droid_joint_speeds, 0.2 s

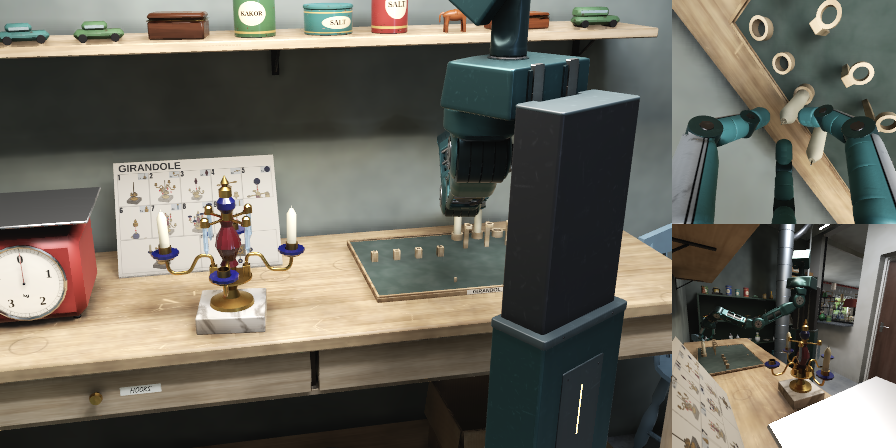R joints 42 53 59 -41 -68 -122, 513 -516 130, 16 -34 -93, 13 94 -32, 33, tips 0 -25 152, 22 13 152, -22 12 152. Torso joints 656. Base. Camera -774 999 761, 74 -58 -34, -62 -78 -1

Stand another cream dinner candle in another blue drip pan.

[0.01, -0.03, -0.30, -0.09, 0.26, 0.24, 0.77, 0.000, 0.000, 0.000, 0.000, 0.000, 0.000, 0.000, 0.000, 0.000, 0.000, 0.000, 0.000, 0.00]
